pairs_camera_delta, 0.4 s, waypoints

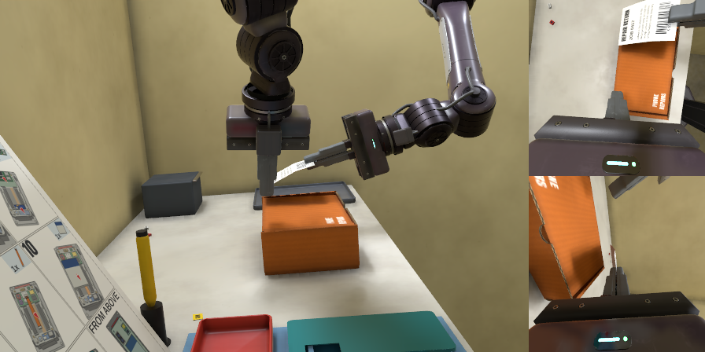R 82 -25 889, -95 31 6, -32 -93 -18, 0. L 3 14 752, -1 84 54, 100 0 3, 0. Base. Camera 278, -8 -98 -19

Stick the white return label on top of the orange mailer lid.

R: position x=+16 y=+19 z=-67 rotation rx=-0.1 ry=-0.2 rz=+0.2 grip=-1 | L: position x=+1 y=+0 z=+0 grip=+1 | base forward=+0 left=-1 turn_left=+0.0
